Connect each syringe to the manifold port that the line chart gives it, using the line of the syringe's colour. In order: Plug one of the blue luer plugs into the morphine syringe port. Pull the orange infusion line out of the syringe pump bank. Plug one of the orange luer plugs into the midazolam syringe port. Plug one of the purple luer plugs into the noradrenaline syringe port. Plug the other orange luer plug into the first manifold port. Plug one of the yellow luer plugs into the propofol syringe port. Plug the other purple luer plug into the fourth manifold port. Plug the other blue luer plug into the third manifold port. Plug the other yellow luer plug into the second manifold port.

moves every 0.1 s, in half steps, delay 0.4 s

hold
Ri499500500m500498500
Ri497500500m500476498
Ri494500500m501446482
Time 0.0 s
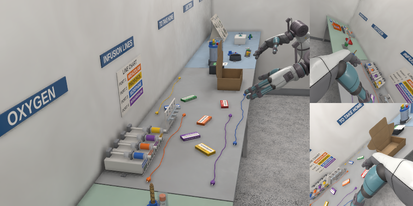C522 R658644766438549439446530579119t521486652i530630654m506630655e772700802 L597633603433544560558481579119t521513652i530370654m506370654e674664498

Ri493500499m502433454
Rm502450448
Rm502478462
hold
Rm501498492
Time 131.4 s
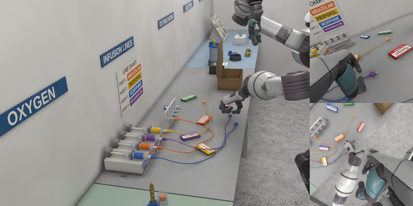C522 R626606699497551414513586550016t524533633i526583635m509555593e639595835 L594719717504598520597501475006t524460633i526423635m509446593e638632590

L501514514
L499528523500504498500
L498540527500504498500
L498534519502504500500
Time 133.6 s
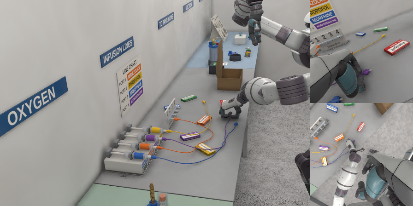C522 R626607699497551414513586550016t524533633i526583635m509555593e639595835 L595729722506598521596500471002t524458633i527425635m509446593e634639595

L500504500i500505500
Lt500496501i500499500
L498504500t500499500i500502499m500500499
L498502500t501497499i501504498m500500497
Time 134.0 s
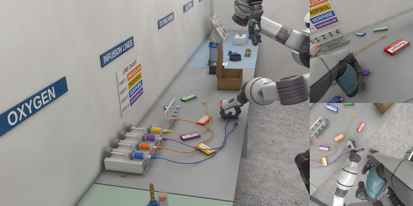C522 R626607699497551414513586550016t524533633i526583635m509555593e639595835 L595729722506598521596500471000t524455633i528431635m509446593e634639595

Lm500501496
Lm500500496
L500502500m500500496
Lt500497499m500500496
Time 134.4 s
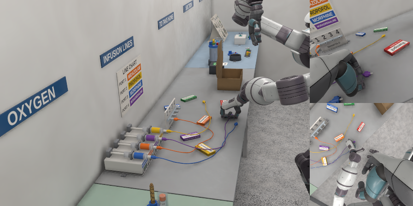C522 R626607699497551414513586550016t524533633i526583635m509555593e639595835 L595729722506598521596500471000t524453633i527432636m509446593e634639595

hold
Lm500500497
L500492500
L500476500
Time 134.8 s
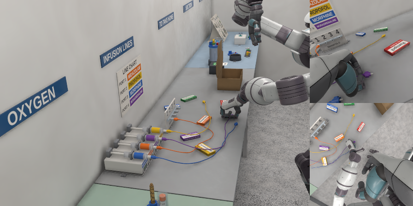C522 R626607699497551414513586550016t524533633i526583635m509555593e639595835 L595729722506598521596500471000t524454633i528434636m509446588e634639595

L500466498504494501500
L497468497515484503500t500498499m500499499
L495470495523474503500e521534468
L490472492529466501500e525546465
